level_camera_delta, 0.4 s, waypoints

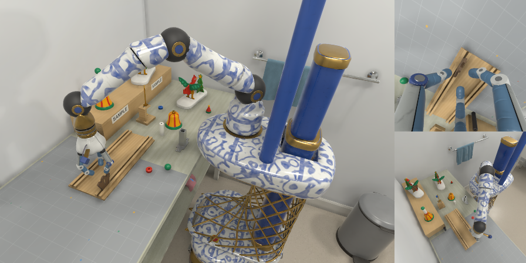R -301 650 618, 8 100 -2, -93 8 36, 38, tips 0 -27 146, 23 13 147, -24 14 147. Base. Camera 766, 3 61 79, 100 -6 0

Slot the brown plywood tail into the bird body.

R499510500500500501501t500500500i500501500m500500500 B500500500
